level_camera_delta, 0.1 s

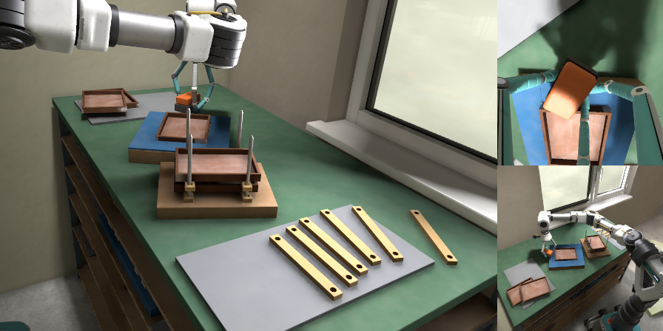R -137 425 1245, -4 100 -3, 89 2 -46, 36, tips 0 -43 198, 6 14 194, -7 14 195. Base. Camera 1290, 4 44 90, 100 -8 0

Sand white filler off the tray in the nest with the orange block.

R494506498500497500485t500538491i501474495m498475496 B500500500
